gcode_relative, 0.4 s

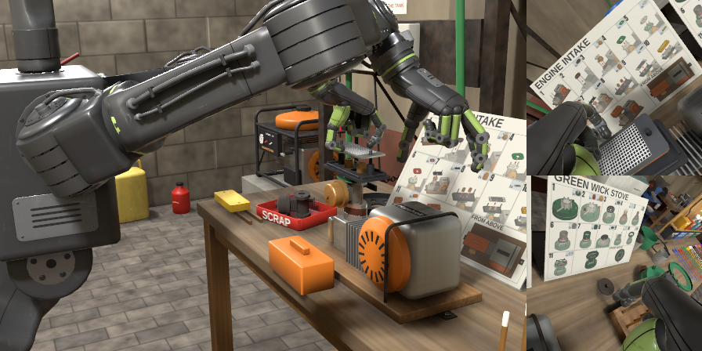R 562 -245 262, 0 0 -100, 60 -80 0, 96, tips 15 -9 124, 23 102 125, 6 103 125, -10 41 66, -21 39 60. L 571 13 223, 3 -2 -100, -100 3 -3, 30, tips 15 -16 110, 15 -78 111, 6 -44 66, -10 -41 59, -22 -41 54. Base. Camera 6 -954 474, 35 90 -26, 93 -37 -4

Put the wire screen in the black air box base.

T2 G91 G1 X-1.3 Y-0.5 Z-12.6 A0.0 B0.0 C0.0 S27.6
